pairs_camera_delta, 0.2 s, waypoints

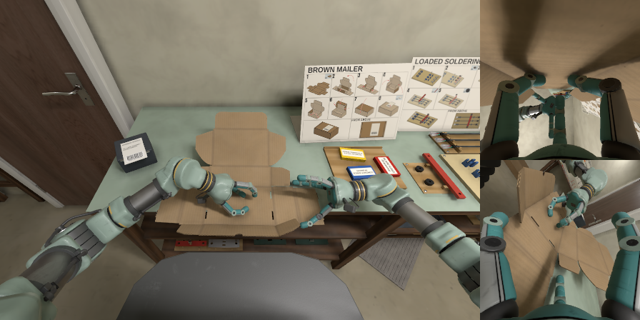R 183 108 632, -98 10 14, -7 -98 20, 142, tips 0 -89 143, 77 45 143, -77 45 143. L 21 127 672, 72 40 56, -42 -39 82, 42, tips 0 22 143, 23 -21 145, -28 -16 146. Base. Head 0 49. Camera 1460, 0 -66 -75

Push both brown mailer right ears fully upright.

R: position x=-27 y=-5 z=+0 rotation rx=-1.5 ry=+0.5 rz=-0.5 thumb thumb_x=+0 thumb_y=+0 thumb_z=-1 index index_x=-2 index_y=-1 index_z=+1 middle middle_x=+2 middle_y=-1 middle_z=+1 | L: position x=+2 y=+13 z=+7 rotation rx=-1.5 ry=-0.2 rz=+0.3 grip=+6 thumb thumb_x=+0 thumb_y=+8 thumb_z=+4 index index_x=+4 index_y=+5 index_z=+1 middle middle_x=+0 middle_y=+0 middle_z=+0 | base forward=+0 left=+0 turn_left=+0.0
